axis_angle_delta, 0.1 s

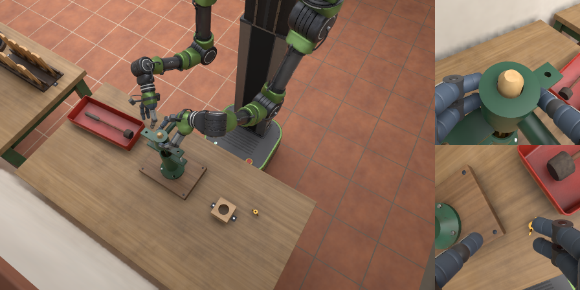R 520 -236 978, 39 5 -92, -40 -89 -22, 50, tips 0 -34 146, 12 33 147, -12 33 147. L 612 -59 1141, 63 -55 -55, -65 -76 1, 48, tips 0 34 145, 12 -31 145, -12 -32 146. Base. Camera 930 396 2101, -37 -25 -89, -54 84 -1

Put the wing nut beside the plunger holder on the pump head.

right position: -0.2 -0.6 -3.3; rotation: -0.01 0.81 -0.59 11.9; gripper: 5.0; index: 0.0 0.0 0.0; middle: 0.0 0.0 0.0
left position: -0.1 0.1 -3.0; rotation: -0.13 0.92 0.37 0.1; gripper: 3.4; thumb: 0.0 -3.3 -1.1; index: 0.0 2.4 -0.7; middle: 0.0 2.8 -0.9
base: 0.0 0.0 0.0
